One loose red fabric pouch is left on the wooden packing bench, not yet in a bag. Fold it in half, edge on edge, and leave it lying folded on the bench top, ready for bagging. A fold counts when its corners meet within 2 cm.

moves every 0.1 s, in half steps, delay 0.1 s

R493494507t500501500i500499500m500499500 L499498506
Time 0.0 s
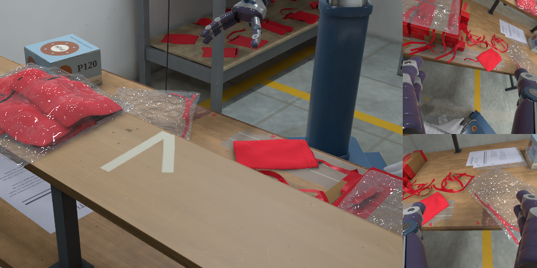C530 R518665656452541423418511556126t500425646i512574647m488574647e496577704 L645627604434557451427467560126t500575645i512426647m488426647e678529688

R503500490509488506500t500512500i500488500m500488500
R518496460519474513500
R529492440526464519500t500510499i500490499m500490499
R534492437527458520500t500507499i500490499m500490499
R530492439525458521500t500506500i500489500m500489500
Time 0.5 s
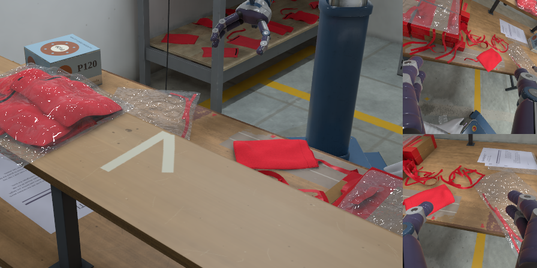C530 R525665644464549420407492537103t500439645i512559647m488559647e499571701 L645627604434557451427467560126t500575645i512426647m488426647e678529688

R529492440524456520500t500506500i500488500m500488500
R529492440523456518500t500506500i500488500m500488500
R530492442523454515500t500507500i500488500m500488500
R528492443523454515500t500508500i500488500m500488500
R527490444523454515500t500509500i500488500m500488500
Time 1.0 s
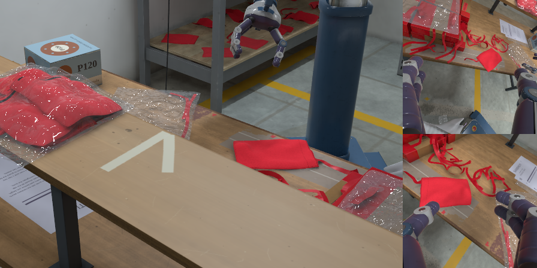C530 R535665627487562422404473495075t500449646i512541647m488541647e505560696 L645627604434557451427467560126t500575645i512426647m488426647e678529688

R525490445522454517500t500509500i500488500m500488500
R523490449522454514500t500509500i500488500m500488500
R522490455522454514500t500509500i500495500m500495500
R520488459523456515500t500511500i500495500m500495500
R513488474518466512500t500512500
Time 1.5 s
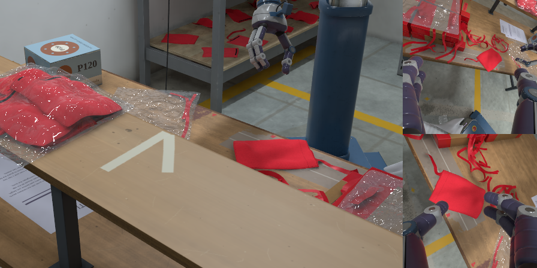C530 R543664612507576435420466451048t500463646i512528647m488528647e517548688 L645627604434557451427467560126t500575645i512426647m488426647e678529688

R504488492t500501500i500498500m500498500
Rt500507498i500493498m500493498
Rt500505500i500499500m500499500
Rt500510498i500495499m500495499
Rt500516495i500490497m500490497
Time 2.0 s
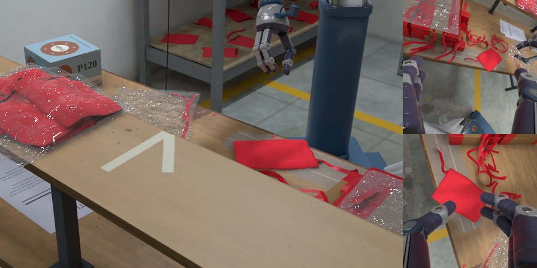C530 R544664610510579439424466444032t500474645i512523646m488523646e520547686 L645627604434557451427467560126t500575645i512426647m488426647e678529688

Rt500500501i500503501m500503501
R494490509t500495502
hold
L497498507
Ri500501500m500501500
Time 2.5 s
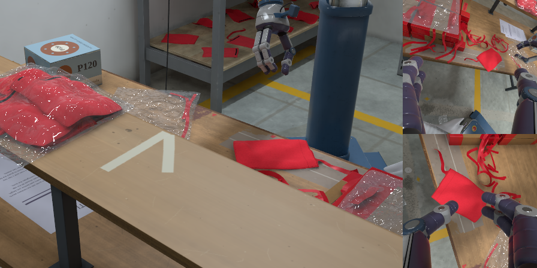C530 R544664610510579439424466444034t500474645i512525647m488525647e519547687 L645627604434557451427467560126t500575645i512426647m488426647e678529688

hold
hold
R492494506501498502500
R488498501505492507500
R484500492511484512500
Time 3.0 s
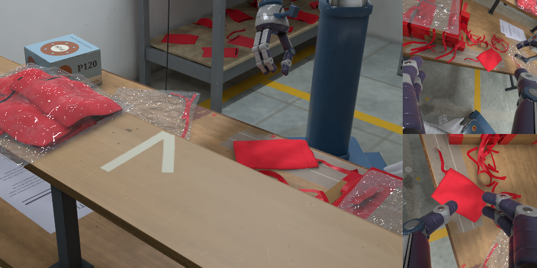C530 R544665609510580440426466442035t500474645i512525647m488525647e520547686 L645627604434557451427467560126t500575645i512426647m488426647e678529688

R481500487516474516500
R481498484523466518500
R483502476529458526500
R490500468534460530500
R504488470533462528500
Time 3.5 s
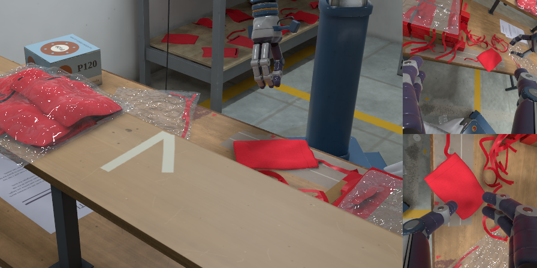C530 R540669600509592463455470416035t500474645i512525647m488525647e533548676 L645627604434557451427467560126t500575645i512426647m488426647e678529688

R519484472532458524500
R530480476531456520500
R537478483528458515500
R542476490525462511500
R541476495523468508500
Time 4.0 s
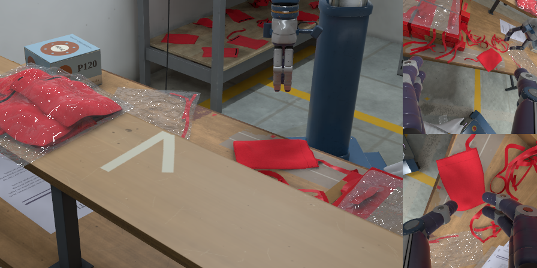C530 R549664594502600491494491401035t500474645i512525647m488525647e551553667 L645627604434557451427467560126t500575645i512426647m488426647e678529689

R532480504518476504500
R523486508511484502500
R509494509506494501500
hold
hold
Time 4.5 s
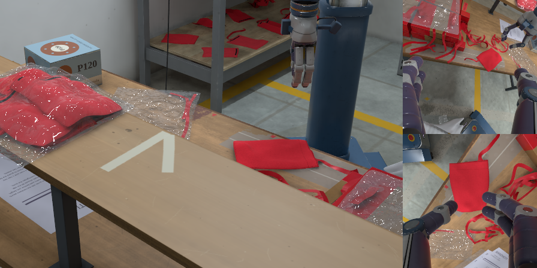C530 R554661593501600500506500400035t500474645i512525647m488525647e557555665 L645627604434557451427467560126t500575645i512426647m488426647e678529688

hold
hold
hold
hold
R498502514
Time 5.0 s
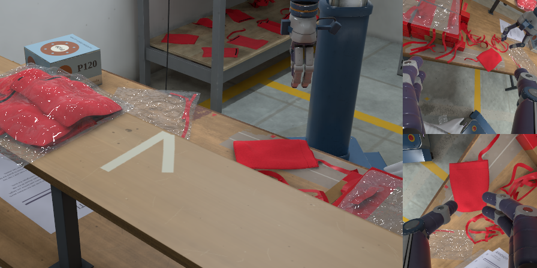C530 R554662593501600500506500400035t500474645i512525647m488525647e557556665 L645627604434557451427467560126t500575645i512426647m488426647e678529688

hold
hold
hold
R498502511 L499502506
R498512511e510566483 L497512507e506546474
